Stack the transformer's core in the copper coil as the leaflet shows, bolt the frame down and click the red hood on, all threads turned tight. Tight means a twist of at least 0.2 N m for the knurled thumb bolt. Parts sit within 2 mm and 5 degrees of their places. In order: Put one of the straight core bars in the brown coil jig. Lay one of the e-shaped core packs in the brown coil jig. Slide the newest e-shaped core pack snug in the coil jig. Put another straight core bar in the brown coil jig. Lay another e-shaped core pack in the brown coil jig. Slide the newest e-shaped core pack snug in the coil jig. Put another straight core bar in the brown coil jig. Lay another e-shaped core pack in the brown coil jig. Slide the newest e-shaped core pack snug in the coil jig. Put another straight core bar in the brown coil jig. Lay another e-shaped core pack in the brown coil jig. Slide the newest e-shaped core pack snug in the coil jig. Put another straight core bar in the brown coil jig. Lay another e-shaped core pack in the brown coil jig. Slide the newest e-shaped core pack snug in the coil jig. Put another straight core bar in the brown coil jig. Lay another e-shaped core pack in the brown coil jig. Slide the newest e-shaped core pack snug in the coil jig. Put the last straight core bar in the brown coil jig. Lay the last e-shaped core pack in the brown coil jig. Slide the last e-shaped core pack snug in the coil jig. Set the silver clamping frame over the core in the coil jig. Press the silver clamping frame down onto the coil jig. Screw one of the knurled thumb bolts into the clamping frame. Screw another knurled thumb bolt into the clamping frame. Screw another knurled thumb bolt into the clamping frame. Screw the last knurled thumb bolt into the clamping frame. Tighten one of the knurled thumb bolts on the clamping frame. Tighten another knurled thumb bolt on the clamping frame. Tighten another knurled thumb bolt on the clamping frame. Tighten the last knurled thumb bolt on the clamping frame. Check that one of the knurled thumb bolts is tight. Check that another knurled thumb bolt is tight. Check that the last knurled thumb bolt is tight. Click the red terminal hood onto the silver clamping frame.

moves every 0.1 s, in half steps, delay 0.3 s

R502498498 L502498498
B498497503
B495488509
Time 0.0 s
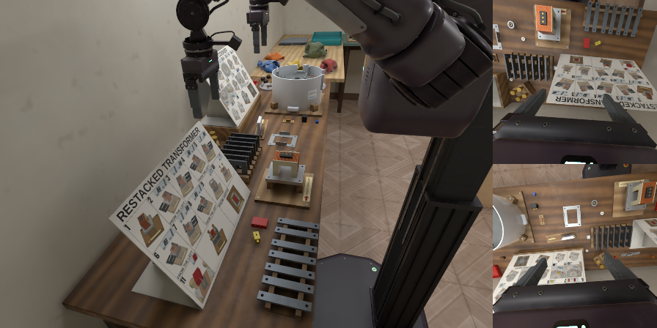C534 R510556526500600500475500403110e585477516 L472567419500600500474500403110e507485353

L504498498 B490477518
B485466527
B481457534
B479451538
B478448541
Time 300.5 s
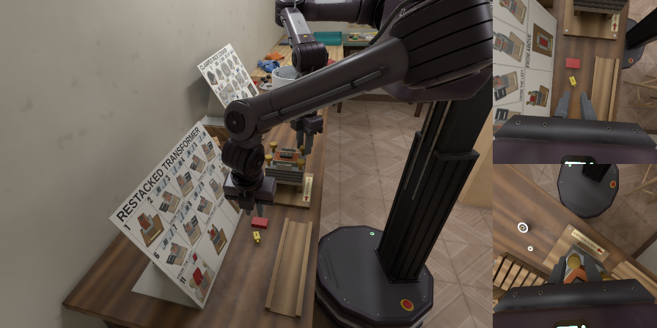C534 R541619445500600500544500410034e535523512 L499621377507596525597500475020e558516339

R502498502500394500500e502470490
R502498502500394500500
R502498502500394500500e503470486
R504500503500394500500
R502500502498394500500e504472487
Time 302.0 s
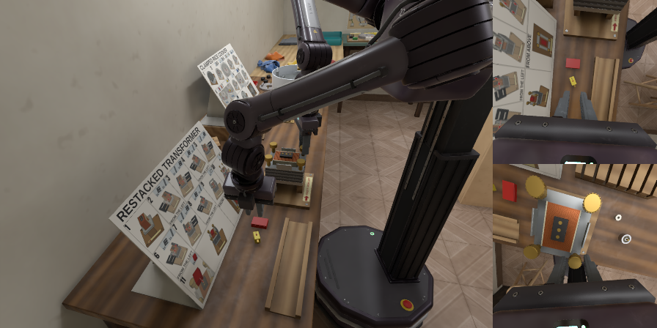C534 R540619445500600500482500598034e539500501 L499621377507597525597500475020e558516340

R502498502498394500500
R502498502498394500500e508488487
R502500502500394500500e501498494
R502500502500394500500e498502498
R502498502500392500500e498504502
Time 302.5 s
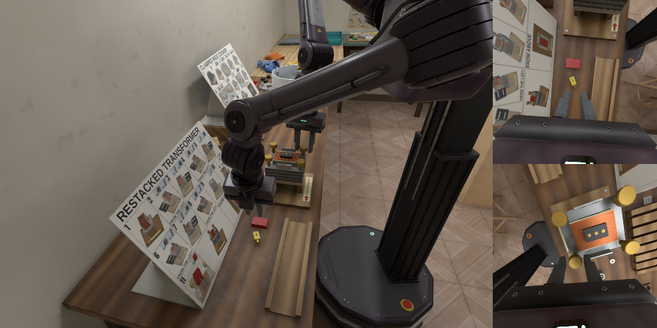C534 R541619445500600500407500537034e544492494 L499621377507596525597500475020e558516340

R502498502500392500500e500500498
R504498503500394500500e500500500
R504500501500394500500e498504498
R502500500500394500500e498504498
R502498502500402500500
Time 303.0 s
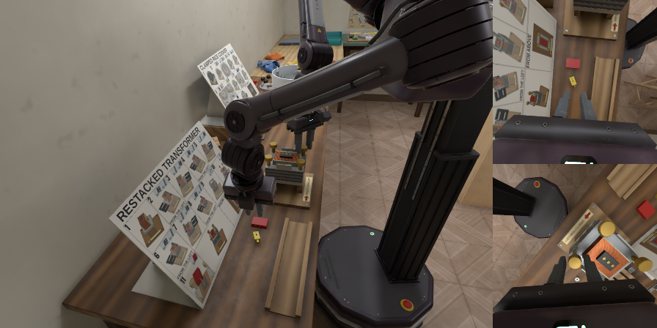C534 R540619445500600500420500440034e544491494 L499621377507597525597500474020e558516340

R502498502500440500500
R502498502500478500500
hold
R502500502
hold
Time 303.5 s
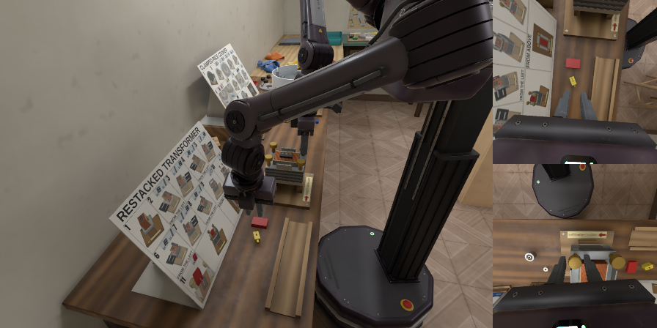C534 R541619445500600500485500401034e545490492 L499621377507596525597500475020e558516340

hold
R502498502500502500483
hold
hold
hold
hold
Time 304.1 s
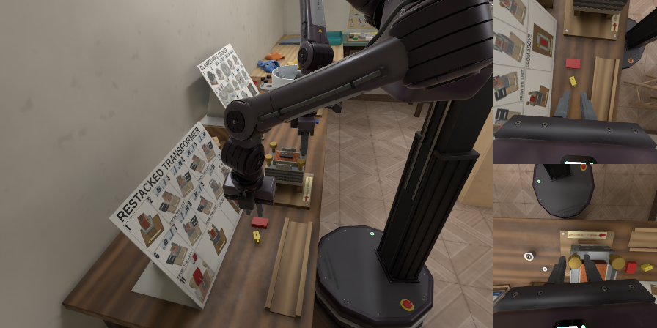C534 R540619445500600500485500401034e545490492 L499621377507596525597500475020e558516340

hold
R504500501500524502500
R504500501500566502500
R504500501500596500500
R504500503498606500500
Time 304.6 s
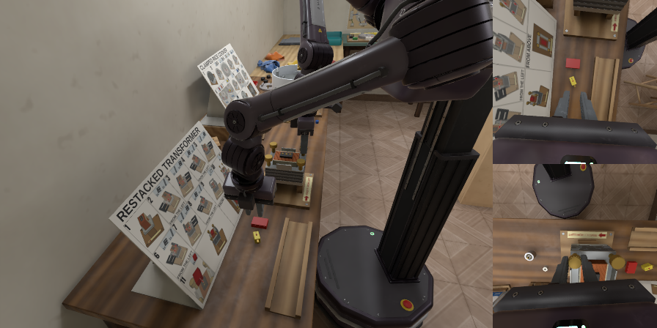C534 R540619445500600500485500401024e545490492 L499621377507596525597500475020e558516340

R504500503498606500500
R504500503498606500500
R504500503498606500500
R504500503498608500500e488530520
R504500503500608500500
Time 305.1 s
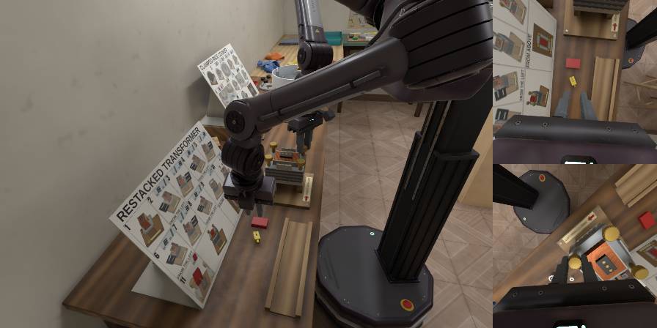C534 R540619445500600500416500445024e541497499 L499621377507596525597500475020e558516339

R504500503500606500500
R504500503500606500500
R504500503500606500500
R504500501498606500500
R504500501498606500500e496528513
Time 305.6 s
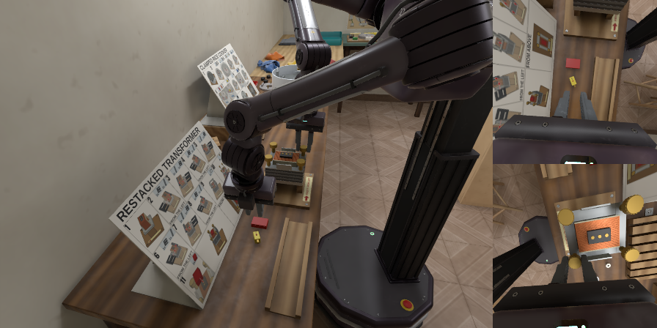C534 R540619445500600500410500543024e538505505 L499621377507596525597500475020e558516339

R504500501500606500500
R504500501500606500500
R504500501498606500500
R504500501498606500500e497528514
R504500501498606500500
